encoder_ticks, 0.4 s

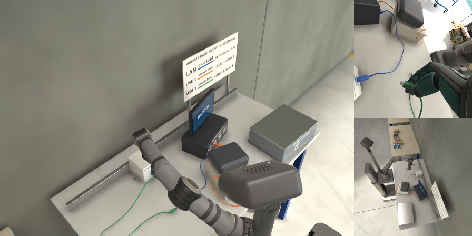R joints -36 48 -61 66 30 100 134, 518 3 170, 29 19 -94, -84 -43 -34, 5, tips 11 30 105, 17 47 106, 3 49 105. Torso joints 554. Base. Camera -209 525 1219, 57 -52 -64, -70 -71 -4
1640,2594,1355,2804,2389,3182,3570,5,11,30,105,17,47,106,3,49,105,554,0,0,2048

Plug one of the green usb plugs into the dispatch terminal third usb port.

1641,2593,1354,2806,2388,3181,3568,0,15,46,99,17,35,102,3,45,104,554,-1,-39,2048
